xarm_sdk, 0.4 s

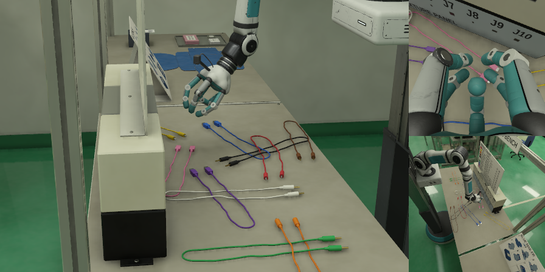R 539 -192 142, 62 27 -73, -31 -78 -55, 28, tips 0 -24 146, 23 -8 147, 12 16 147, 13 -17 94, -20 -7 147. Base. Camera 724 1569 716, -11 -93 -35, -99 12 0
arm.set_servo_cartesian([539.1, -191.7, 141.9, -143.2, -23.7, -38.2])
arm.set_gripper_position(148)
arm.move_thumb(0.0, -24.0, 146.4)
arm.move_index(23.4, -7.5, 146.7)
arm.move_middle(11.6, 16.5, 146.8)
arm.move_ring(12.6, -17.0, 93.7)
arm.move_little(-19.8, -6.6, 146.5)
base.move(0.0, 0.0, 0.0)

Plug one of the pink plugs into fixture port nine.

arm.set_servo_cartesian([557.1, -216.7, 124.9, -149.3, -20.5, -12.8])
arm.set_gripper_position(149)
arm.move_index(23.5, -7.1, 146.4)
arm.move_middle(11.5, 16.4, 146.8)
arm.move_ring(12.5, -17.3, 93.7)
arm.move_little(-19.6, -6.6, 146.6)
base.move(-0.1, 0.0, 0.0)
